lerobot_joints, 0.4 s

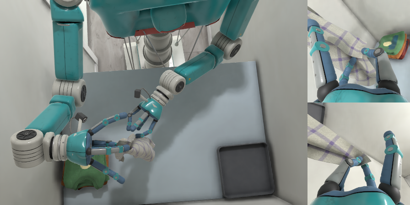R joints 52 19 21 95 92 -98 -17, 497 -177 1326, 15 98 -14, 25 10 96, 0, tips 0 4 121, 75 0 122, 0 9 127, -84 0 118. L joints 28 -3 -49 97 -12 -30 120, 458 -164 1085, 68 -73 -4, -73 -68 0, 22, tips 0 18 123, 95 0 110, 0 -18 123, -97 0 108. Torso joints 554. Base. Camera 482 -100 1932, -13 2 -99, 16 99 0
{"right_j1.pos": 51.9, "right_j2.pos": 19.2, "right_j3.pos": 20.9, "right_j4.pos": 95.4, "right_j5.pos": 91.8, "right_j6.pos": -98.2, "right_j7.pos": -17.2, "right_grip.pos": 0, "right_thumb_x.pos": 0.0, "right_thumb_y.pos": 3.9, "right_thumb_z.pos": 120.8, "right_index_x.pos": 75.1, "right_index_y.pos": 0.0, "right_index_z.pos": 122.0, "right_middle_x.pos": 0.0, "right_middle_y.pos": 9.4, "right_middle_z.pos": 126.7, "right_ring_x.pos": -83.9, "right_ring_y.pos": 0.0, "right_ring_z.pos": 118.2, "left_j1.pos": 27.9, "left_j2.pos": -2.6, "left_j3.pos": -48.7, "left_j4.pos": 96.8, "left_j5.pos": -12.0, "left_j6.pos": -30.4, "left_j7.pos": 119.8, "left_grip.pos": 17, "left_thumb_x.pos": 0.0, "left_thumb_y.pos": 17.6, "left_thumb_z.pos": 122.9, "left_index_x.pos": 95.1, "left_index_y.pos": 0.0, "left_index_z.pos": 109.6, "left_middle_x.pos": 0.0, "left_middle_y.pos": -17.6, "left_middle_z.pos": 122.8, "left_ring_x.pos": -96.7, "left_ring_y.pos": 0.0, "left_ring_z.pos": 108.1, "t1.pos": 553.9, "forward.pos": 0.0, "left.pos": 0.0, "turn_left.pos": 0.0}

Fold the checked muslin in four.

{"right_j1.pos": 51.9, "right_j2.pos": 19.2, "right_j3.pos": 20.9, "right_j4.pos": 95.4, "right_j5.pos": 91.8, "right_j6.pos": -98.2, "right_j7.pos": -17.3, "right_grip.pos": 0, "right_thumb_x.pos": 0.0, "right_thumb_y.pos": 32.8, "right_thumb_z.pos": 91.1, "right_index_x.pos": 74.8, "right_index_y.pos": 0.0, "right_index_z.pos": 122.0, "right_middle_x.pos": 0.0, "right_middle_y.pos": -38.7, "right_middle_z.pos": 69.7, "right_ring_x.pos": -85.4, "right_ring_y.pos": 0.0, "right_ring_z.pos": 117.6, "left_j1.pos": 29.1, "left_j2.pos": -4.8, "left_j3.pos": -48.0, "left_j4.pos": 93.5, "left_j5.pos": -12.5, "left_j6.pos": -29.6, "left_j7.pos": 119.6, "left_grip.pos": 17, "left_thumb_x.pos": 0.0, "left_thumb_y.pos": 17.6, "left_thumb_z.pos": 122.8, "left_index_x.pos": 96.4, "left_index_y.pos": 0.0, "left_index_z.pos": 108.3, "left_middle_x.pos": 0.0, "left_middle_y.pos": -17.9, "left_middle_z.pos": 122.9, "left_ring_x.pos": -96.9, "left_ring_y.pos": 0.0, "left_ring_z.pos": 108.5, "t1.pos": 553.9, "forward.pos": 0.0, "left.pos": 0.0, "turn_left.pos": 0.0}
